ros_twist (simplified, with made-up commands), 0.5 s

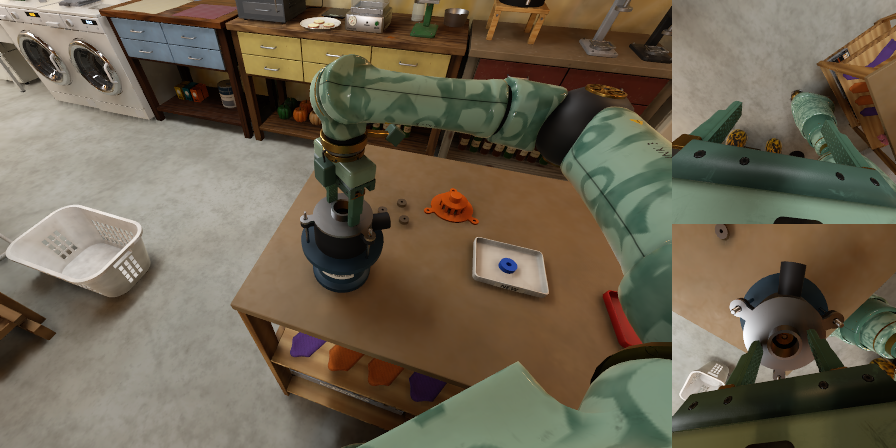R 466 -189 196, 0 0 -100, -99 -16 0, 62. L 404 402 358, 0 0 -100, 0 -100 0, 110. Base. Head -23 48. Camera 122 -31 573, 61 -26 -74, -39 -92 0

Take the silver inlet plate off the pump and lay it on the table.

right_twist: {linear: {x: -0.001, y: 0.001, z: 0.000}, angular: {x: 0.00, y: 0.00, z: 0.00}}
right_gripper: {position: 0.033}
left_twist: {linear: {x: 0.000, y: 0.000, z: 0.000}, angular: {x: 0.00, y: 0.00, z: 0.00}}
left_gripper: {position: 0.110}
cmd_vel: {linear: {x: 0.000, y: 0.000}, angular: {z: 0.000}}
head: {pan: 0.00, tilt: 0.00}
